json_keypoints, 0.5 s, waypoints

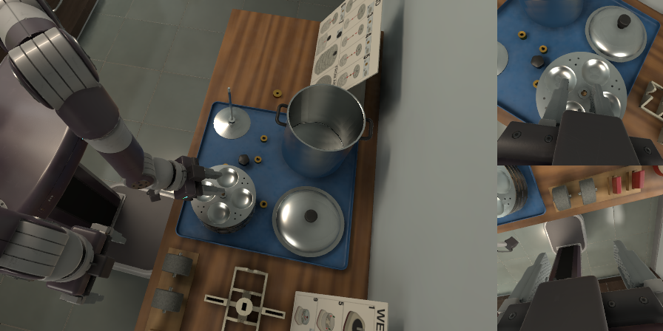R 334 -198 340, 0 0 -100, 0 -100 0, 94. L 455 63 170, 61 29 -74, 41 -91 -2, 34. Base. Camera 606 -194 971, -10 37 -92, 97 24 0
{"right": {"points": [333.8, -197.6, 460.3, 333.6, -140.7, 340.3, 333.6, -254.7, 340.4]}, "left": {"points": [382.0, 28.2, 258.5, 466.1, 38.4, 169.3, 443.8, 87.5, 170.1]}, "base": [0.0, 0.0, 0.000]}

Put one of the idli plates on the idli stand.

{"right": {"points": [333.3, -197.0, 460.5, 333.1, -140.0, 340.5, 333.1, -254.0, 340.6]}, "left": {"points": [384.5, 17.5, 253.7, 469.6, 26.8, 165.4, 447.3, 75.9, 165.5]}, "base": [0.1, -0.1, 0.000]}
